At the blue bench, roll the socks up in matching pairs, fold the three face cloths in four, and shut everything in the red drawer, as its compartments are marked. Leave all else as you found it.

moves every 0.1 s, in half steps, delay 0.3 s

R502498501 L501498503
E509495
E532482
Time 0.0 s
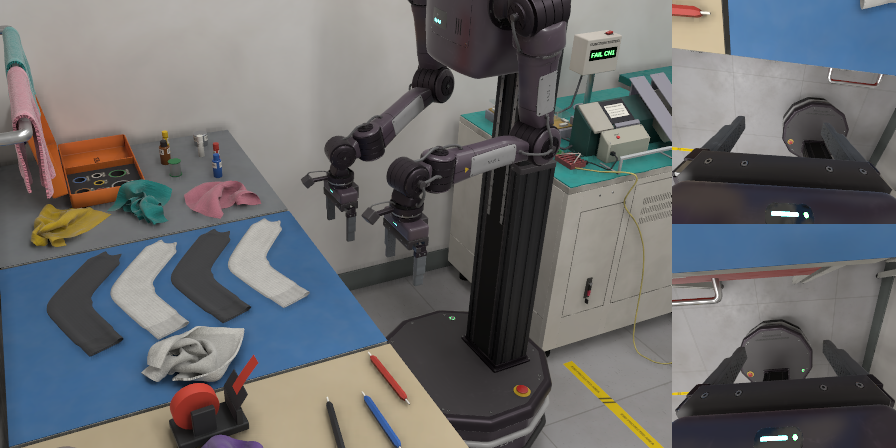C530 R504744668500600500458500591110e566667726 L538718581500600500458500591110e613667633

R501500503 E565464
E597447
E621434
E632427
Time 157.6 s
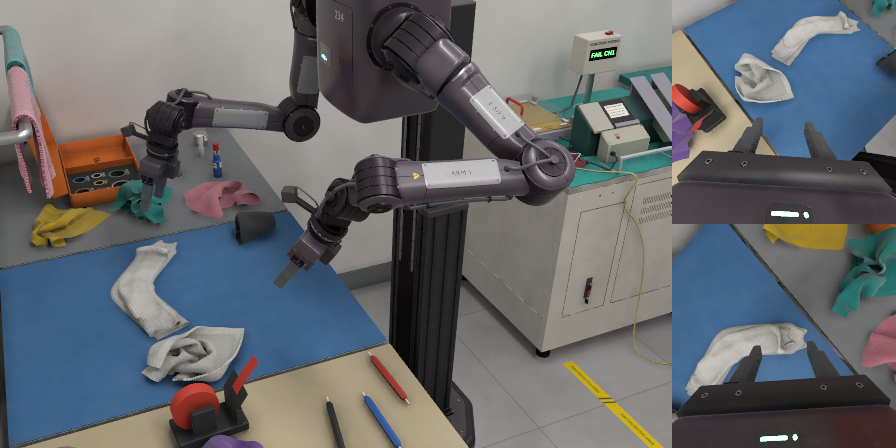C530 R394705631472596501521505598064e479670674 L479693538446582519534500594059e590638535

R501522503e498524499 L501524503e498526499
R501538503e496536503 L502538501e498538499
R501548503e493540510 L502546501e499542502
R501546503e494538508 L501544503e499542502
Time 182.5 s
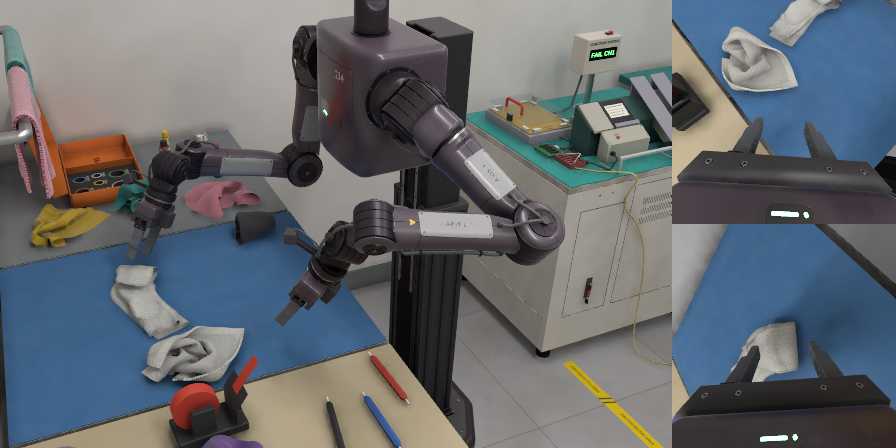C530 R389729608462586468519542589068e479700674 L479714538446582519534500594059e589666532

R499514497503498499495
R501512498504500500495
R501510498504500500495
R500510500504500500495
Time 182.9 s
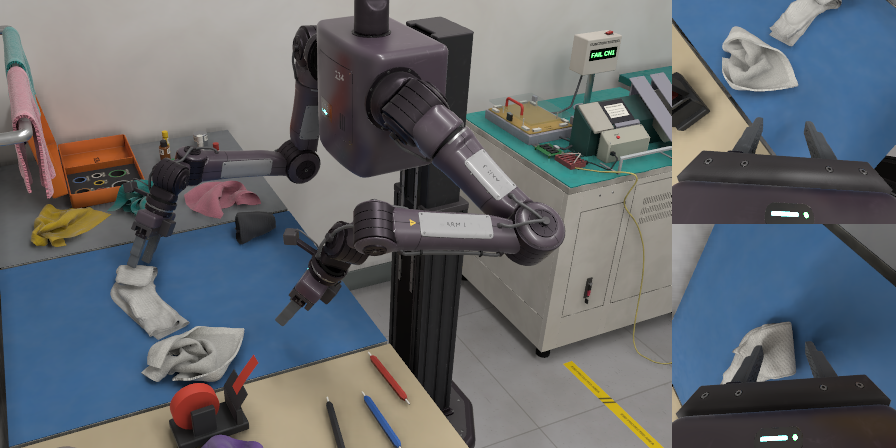C530 R388733608462588470519539590058e477699677 L479714538446582519534500594059e589666532

R500508500505500498496
R500506500505500498495
R500504496500500500494
R500502496492500503495
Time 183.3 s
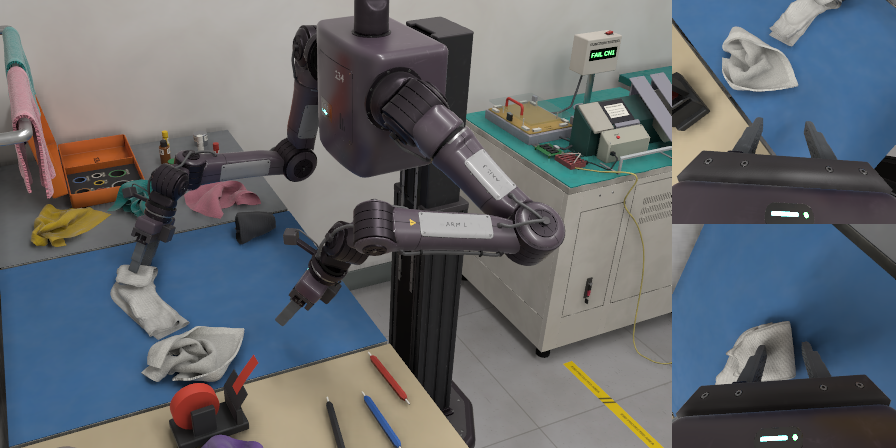C530 R388735607463589474520535591048e475699678 L479714538446582519534500594059e589666532

R499502493488500503495
R498502495488500501495
R499502493488498501495
R499502493488498503495
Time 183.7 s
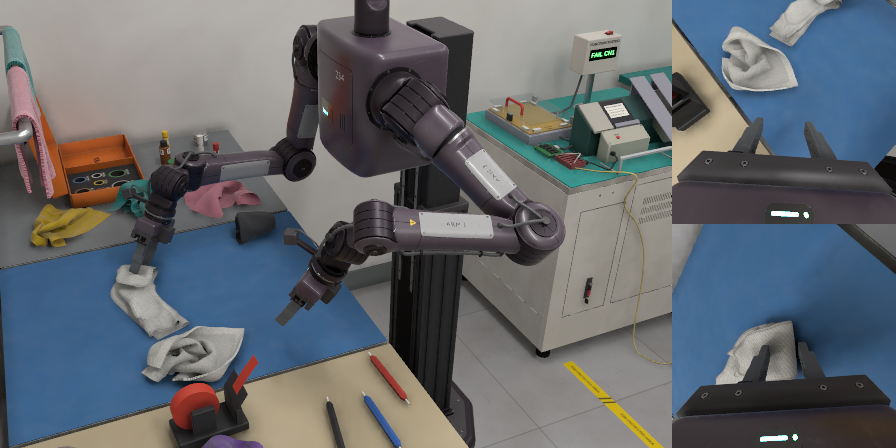C530 R388736606462588471520538590038e476699679 L479714538446582519534500594059e589666532

R498502495482500505495
R497500496477500507495e517504519
R497502496472500507495
R496502498473500505495
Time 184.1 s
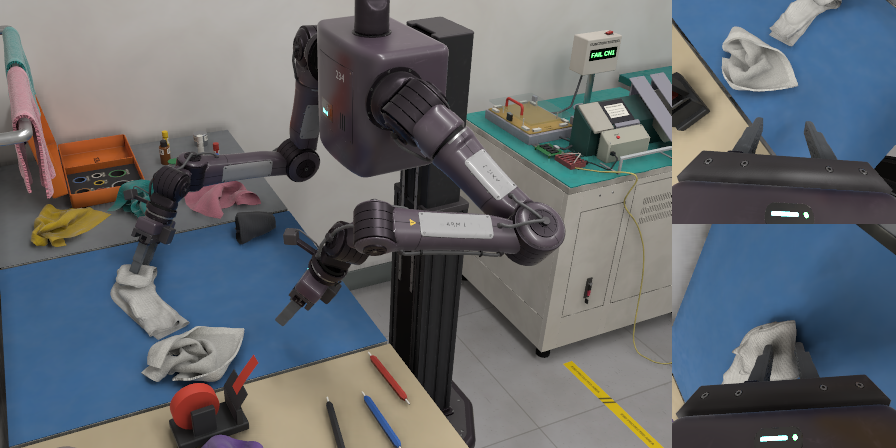C530 R388736605461584462519547586028e478699679 L479714538446582519534500594059e589666532

R499502497473500505495
R498502495475500506495
R499500497485500504495
R498500499495500502495
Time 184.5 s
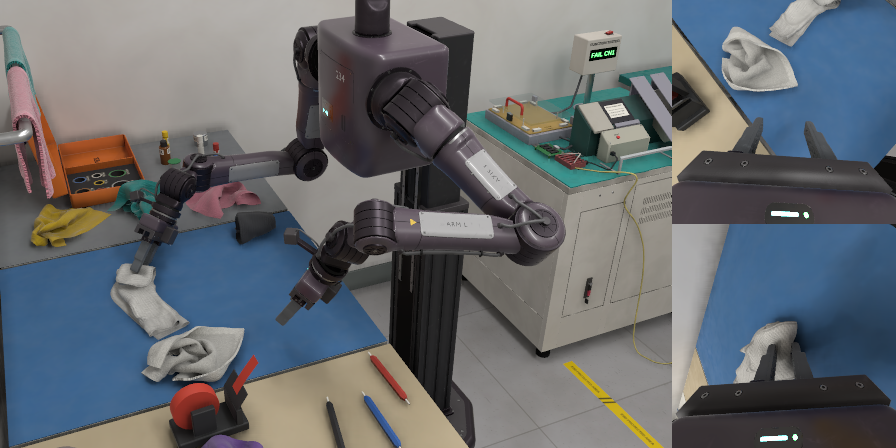C530 R388735604457573447516564575018e484700682 L479714538446582519534500594059e589666532

R499500502499500502496
R501498503500500500497
R501498503500502500497
hold
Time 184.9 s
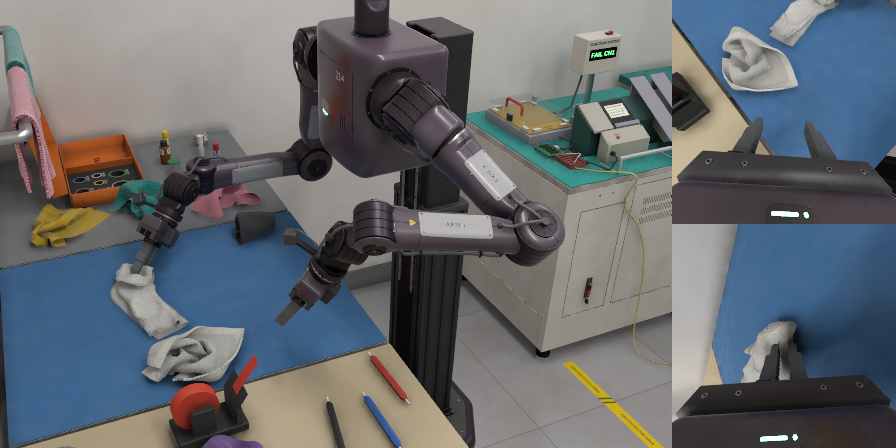C530 R387736603456568442515569570010e486700682 L479714538446582519534500594059e589666532

hold
R501500503500500500497
hold
hold
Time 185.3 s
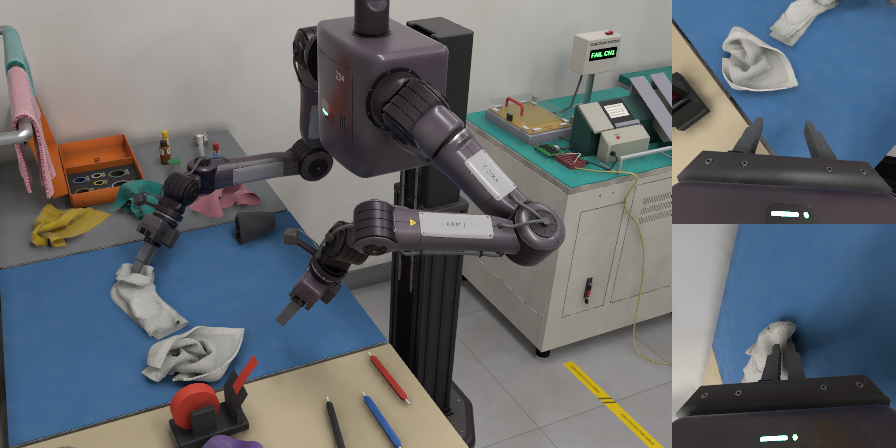C530 R388736603456568442516569570007e486700682 L479714538446582519534500594059e589666532

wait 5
R502494501512498497500
R502488501524498496500
R500484500527498495500
R501480498527498495500
R502478496529498496500
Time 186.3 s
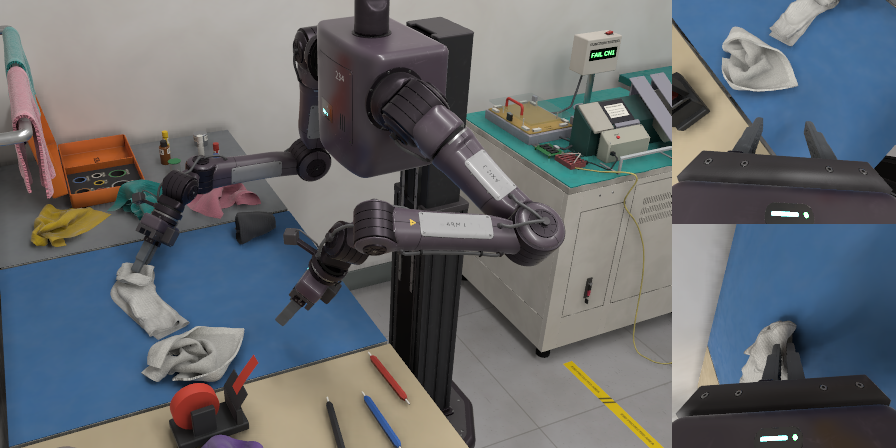C530 R388734603457574448516563576007e483700681 L479714538446582519534500594059e589666532

R502480496529496494500
R502486496529494496500
R502488496529494496500
R502490496530492497500
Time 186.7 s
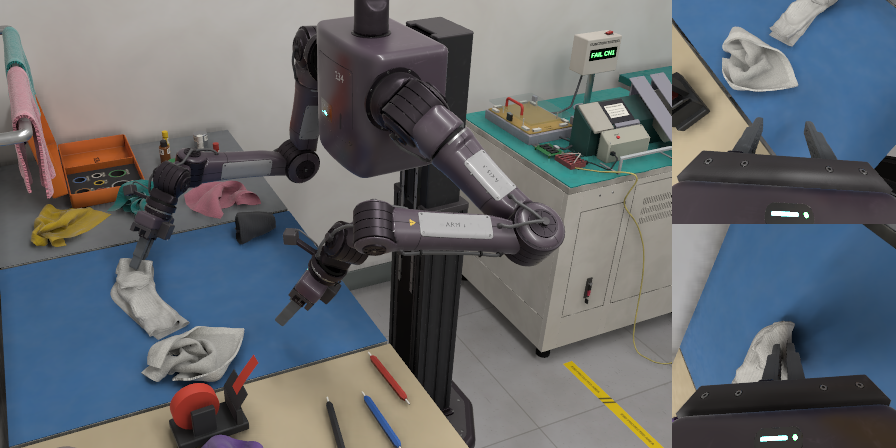C530 R388730602462585465517544588007e476699675 L479714538446582519534500594059e589666532

R503490495530492497500
R503490493530492497500
R503490493530490497500
R503490493530490497500
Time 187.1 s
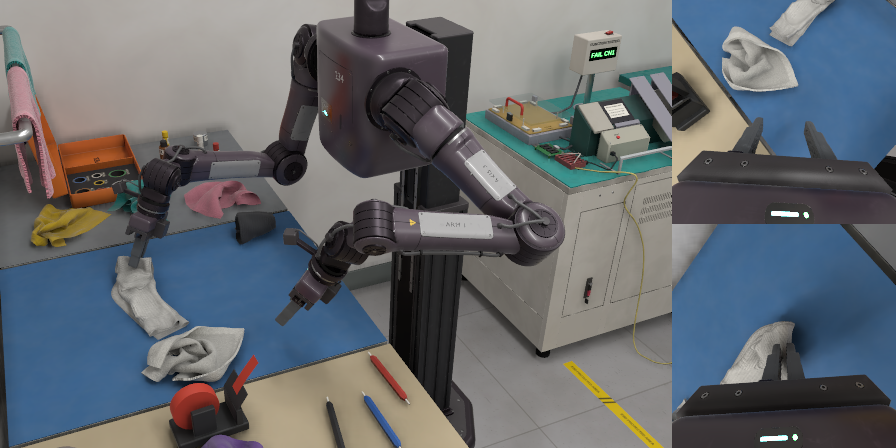C530 R388729601466592483513522597007e468697669 L479714538446582519534500594059e589666532

R505492494528492498500
R505494494528492498500
R503496493530492497500
R503496493531492499500
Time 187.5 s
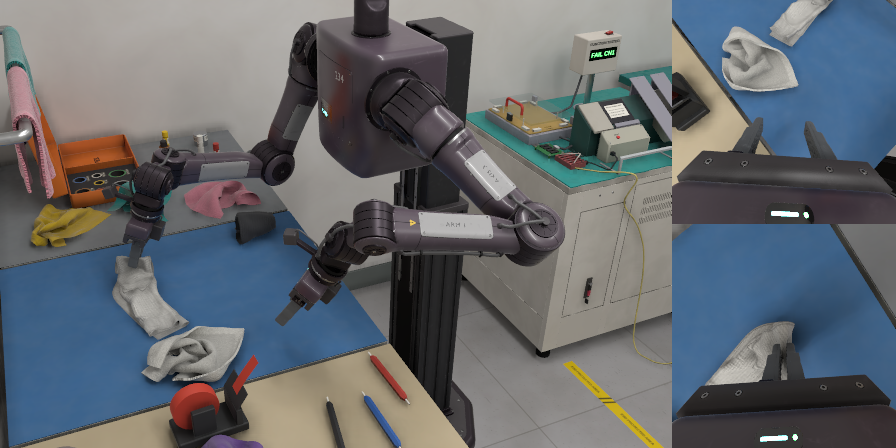C530 R389727599468595502506500600007e461693662 L479714538446582519534500594059e589666532

R503498493530490501500
R503500493530488501500
R504500491530490503500
R504502491530490503500
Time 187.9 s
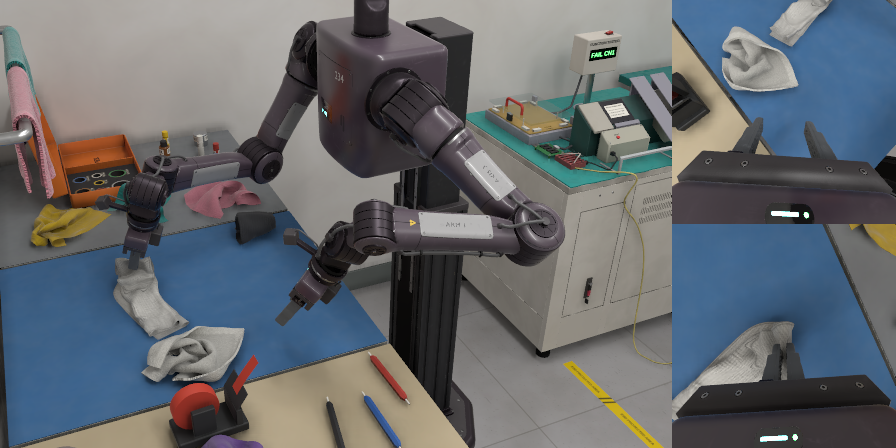C530 R389726597468592522499476597007e454688656 L479714538446582519534500594059e589666532

R504502491530488501500
R504502491529488500500
R505504489528490502500
R505508489530490503500
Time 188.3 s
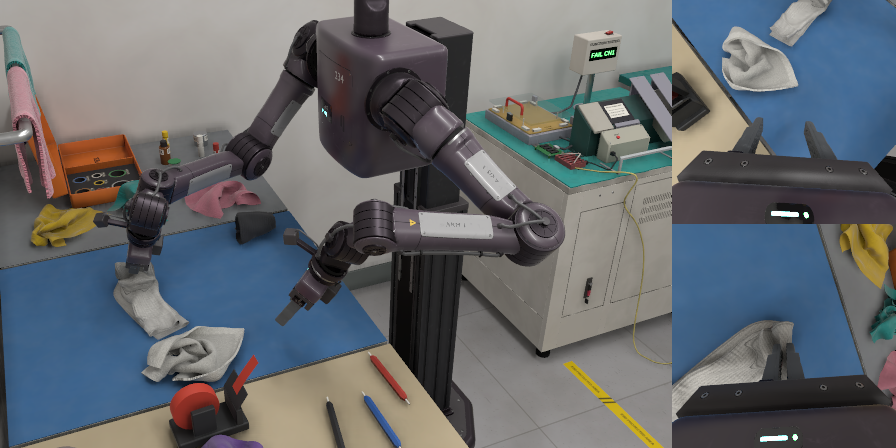C530 R390727594464584541492454588007e449683650 L479714538446582519534500594059e589666532

R506510487531488506500
R506512487531488506500
R505512489528488507500e505454438
R504508491516492503500e507464452
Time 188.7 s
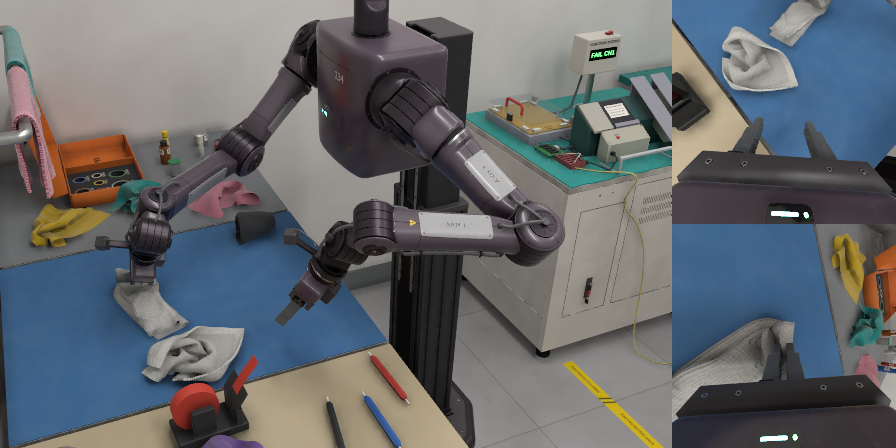C530 R390729592460574554487437577007e447677643 L479714538446582519534500594059e589666532

R505506489504494500500
R503506493500496500500
R504504497500498500506
hold
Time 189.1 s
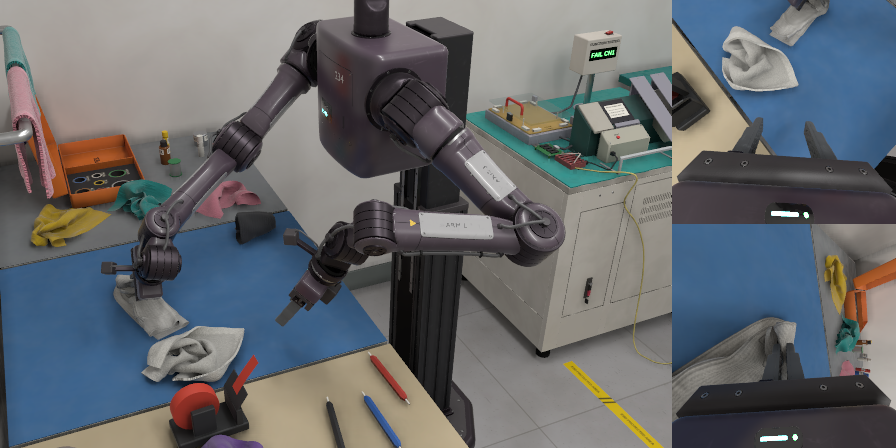C530 R391731588453562562484425564007e448669631 L479714538446582519534500594059e589666532

R502498501500498500512
R502496505
R500494509498500499514
R500494509
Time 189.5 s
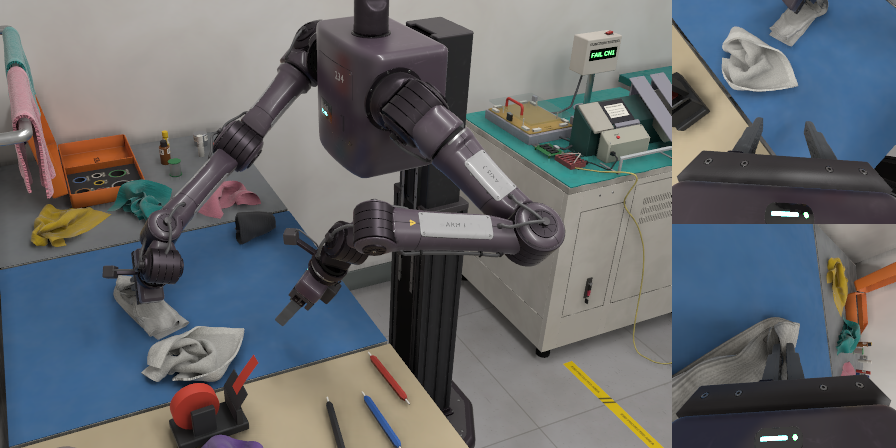C530 R391732587452562562483424563011e448668630 L479714538446582519534500594059e589666532

R501492507
R504490495490500498500
R507486486482500496504
R508480484478500494500
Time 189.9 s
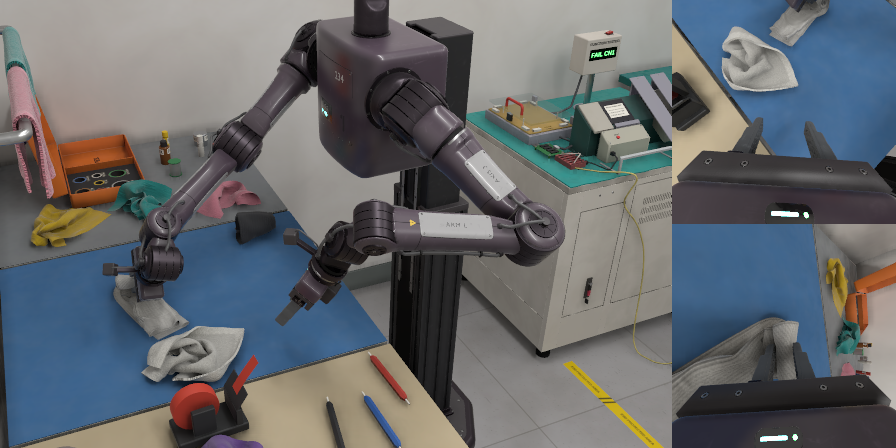C530 R391731588452563561483425564025e448669632 L479714538446582519534500594059e589666532

R506476483477500493507
R505476489474500494500
R504472497470498497508
R499470506467498495500
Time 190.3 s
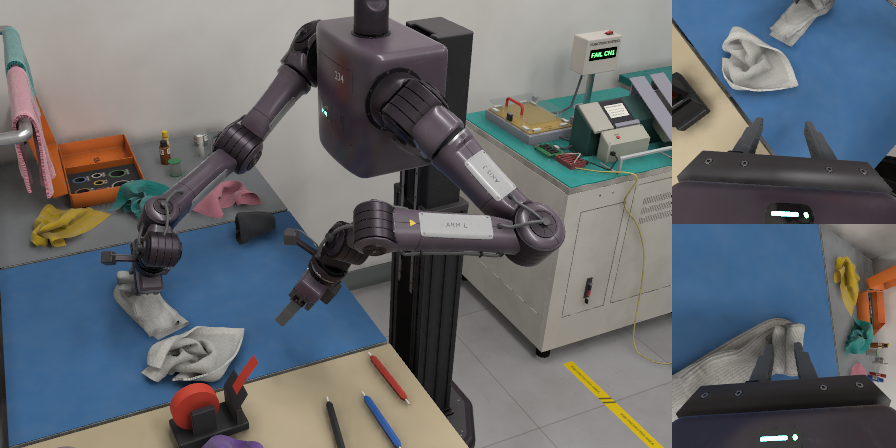C530 R392727584455574550480437575036e447673637 L479714538446582519534500594059e589666532

R498466510467498495509
R499468511469498496500
R499470511469498496507
R498478514469500496500
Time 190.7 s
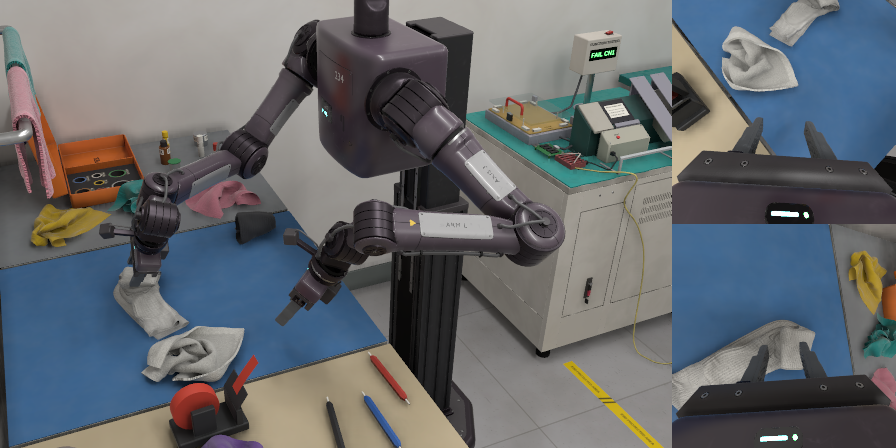C530 R392721584457585530477457587053e450681646 L479714538446582519534500594059e589666532

R497486516467500495504
R496494518467500495500
R497500521464502496504
R496504522464502496500
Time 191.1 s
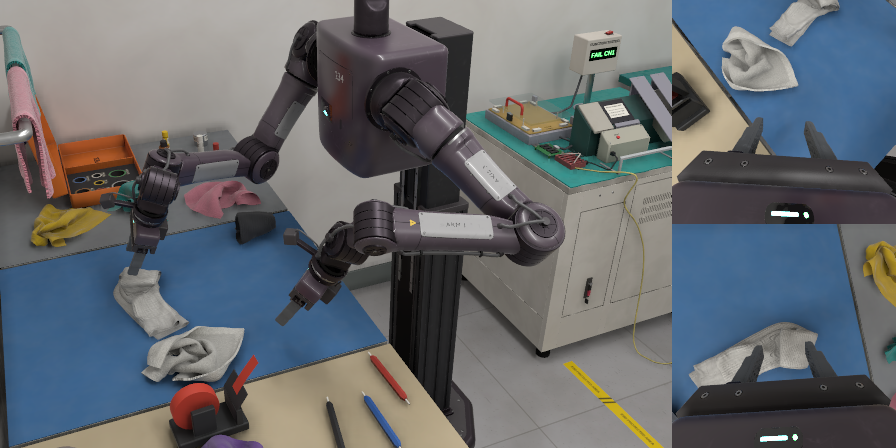C530 R392716586459591508475481595064e456688653 L479714538446582520534500594059e589666532

R494504526464502496504
R493506528464502496500
R493506525464502496503e535516519
R495502520465504495500e532512511
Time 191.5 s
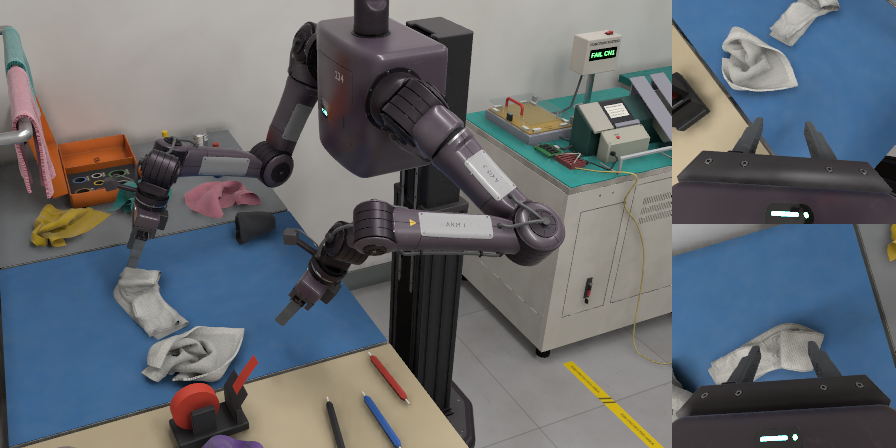C530 R391716591462591483476508597072e464694661 L479714538446582519534500594059e589666532

R497502516467504495500e533510505
R498500510479502497500
hold
hold
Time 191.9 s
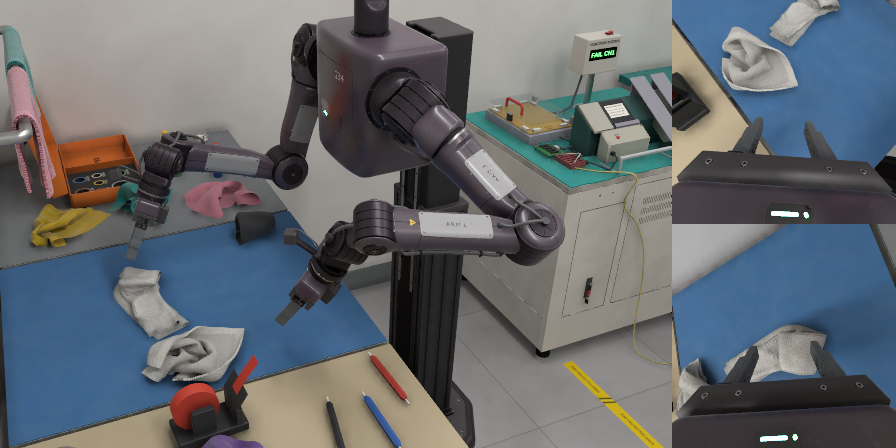C530 R389718595465584460479535591075e473698664 L479714538446582519534500594059e589666532

hold
R502510514499510497500
R502522528501518494497
R503528535502522492500
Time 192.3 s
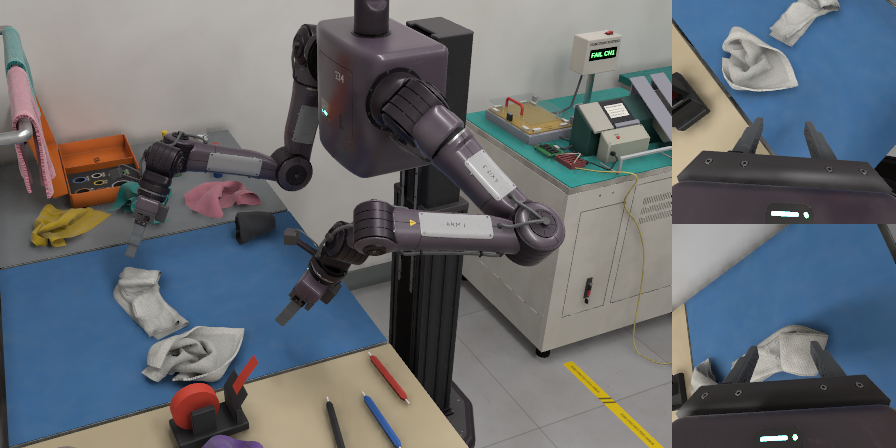C530 R389717596465584458480537591075e474698663 L479714538446582519534500594059e589666532

R503530535502522492500
R503532530502522492500
R502532523502520492497
R501530512500512496500
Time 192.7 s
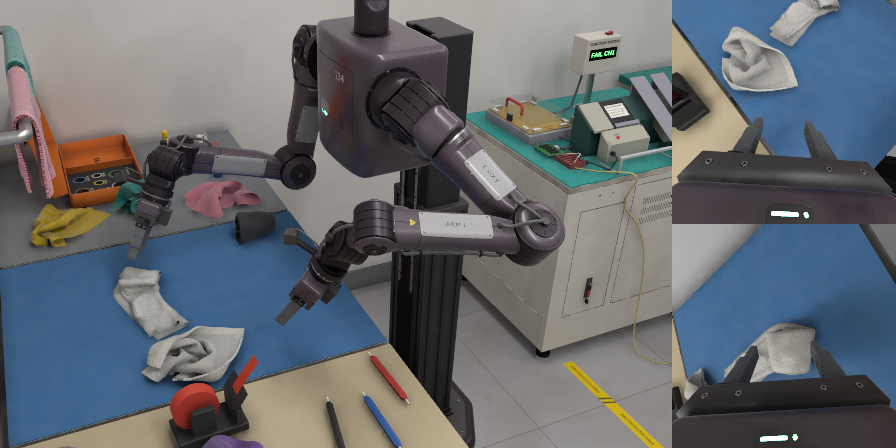C530 R390723602464586464496537593072e476699669 L479714538446582519534500594059e589666532

R499528502501504498500
R500526496
R501520494502500501496
R502518496504500502500
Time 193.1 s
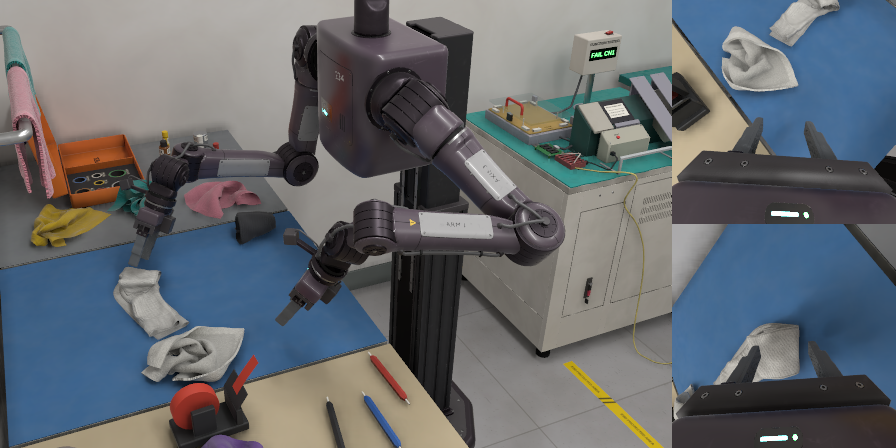C530 R390731604464588468507536593069e476699674 L479714538446582519534500594059e589666532

R501512498506500501500
R500508500507500499500
R500506500504500500495
R502504496497500501500
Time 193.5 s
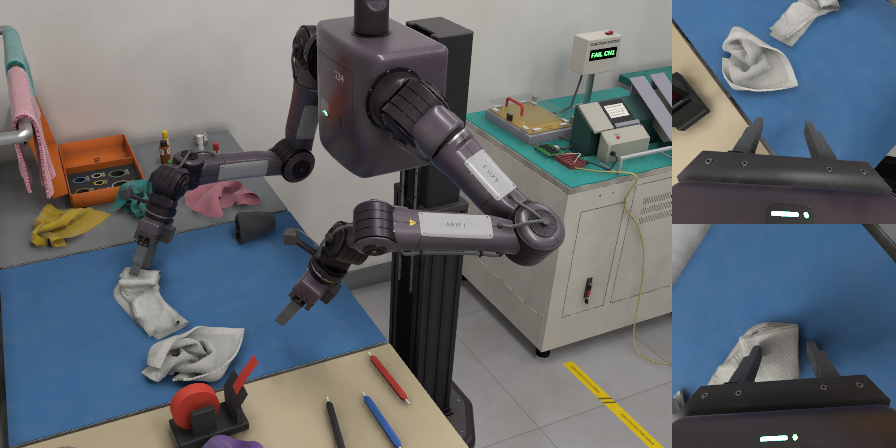C530 R389735603463588471507533594065e474699677 L479714538446582519534500594059e589666532

R501502494489500499495
R501502489485500499500
R500502487484500501495
R498504486484498501500
